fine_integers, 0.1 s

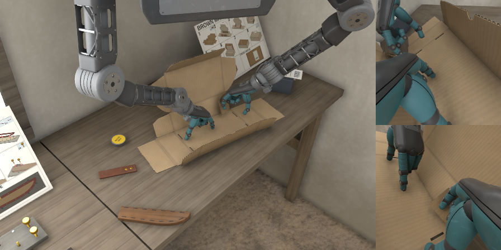R 208 -206 41, -6 13 -99, 49 87 9, 45, tips 14 6 121, 16 88 122, 6 43 74, -10 40 66. L 136 -45 12, 0 0 -100, -34 94 0, 73, tips 15 13 123, 15 -107 123, 6 -43 74, -10 -40 66. Base. Camera -913 240 966, 74 -17 -65, -21 -98 1
20818,-20572,4139,-7721,-29502,-1710,4454,1356,584,12126,1560,8755,12165,633,4322,7397,-1015,4017,6612,13573,-4536,1196,-5478,30881,25,7338,1503,1319,12262,1512,-10710,12278,609,-4328,7439,-1013,-4015,6615,0,0,0

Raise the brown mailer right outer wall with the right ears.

20936,-20555,4076,-7706,-29496,-1674,4513,1469,580,12125,1556,8855,12265,635,4315,7403,-1016,4005,6564,13475,-4480,408,-5445,30892,55,5833,1580,81,12560,1567,-10161,12425,609,-4321,7477,-1063,-4009,6601,3,2,0
